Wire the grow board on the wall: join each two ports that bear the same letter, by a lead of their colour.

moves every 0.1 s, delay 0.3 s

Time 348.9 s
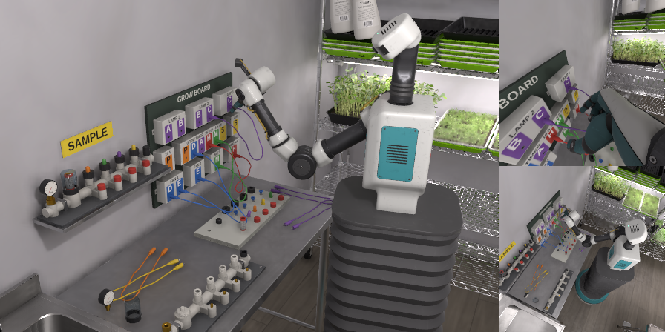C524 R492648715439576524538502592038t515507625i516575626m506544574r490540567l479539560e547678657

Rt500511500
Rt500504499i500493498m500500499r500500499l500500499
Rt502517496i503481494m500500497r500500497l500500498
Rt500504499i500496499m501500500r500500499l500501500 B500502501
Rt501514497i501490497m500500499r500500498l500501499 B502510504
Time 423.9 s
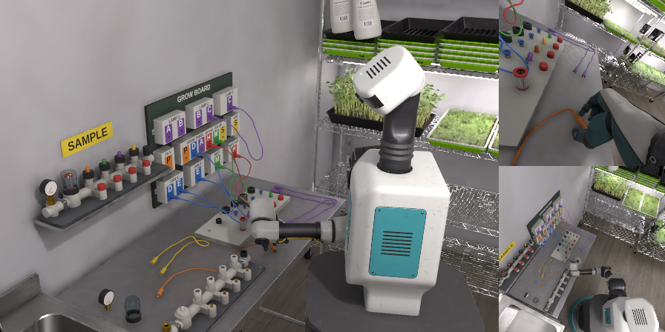C524 R520739628485598515570500571014t515526624i515568625m506543574r490541565l478538558e587695582

R500472500499499500500
R500488499
hold
R499499499
hold
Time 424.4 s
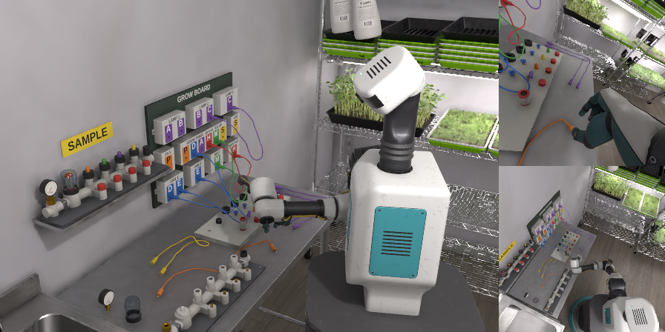C524 R520723629485598515570500572014t515526624i515568625m506543574r490540566l478539559e589683595

hold
Rt500495501i499506501
Rt500483502i499519502
Rt500470501i500531500
Rt500468498i501530497
Rt500478496
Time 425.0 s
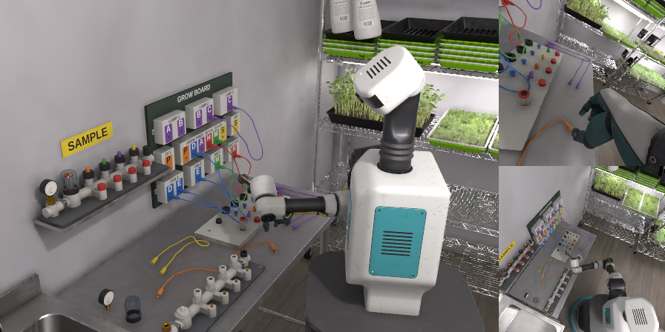C524 R520722629485598514569501572019t515524625i515571626m506543574r490540566l478539559e589682596

hold
Rt500496499
hold
hold
hold
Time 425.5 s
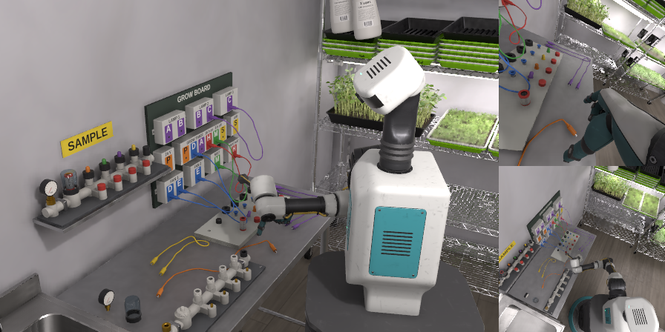C524 R520722629485598514569500572071t515488623i515605624m506543574r490540566l478539559e589682596

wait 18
R498499499t500501501i500498501
R494500498499498501500t500512501i499484499
R488501496497495501500t500513501
R477502493493490502500t500513501i500487495
R465503490490485504500i500494492
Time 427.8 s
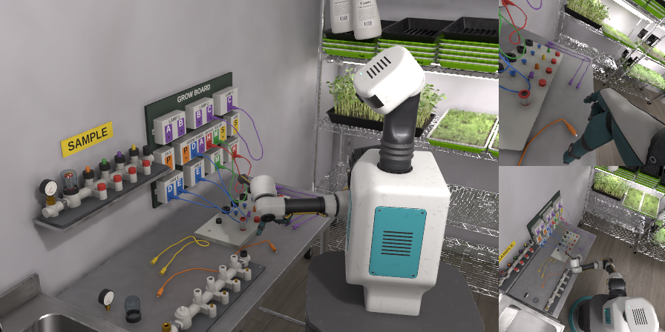C524 R520722629485598514569501572071t515488623i515604624m506543574r490540566l478539559e589682596

R454501487489479505500t500503498i500496494
R448499485489476506500t500503496
R445496483491474507500t500505492
R444493482493473508500
R445489480494472508500t500503499i500498500
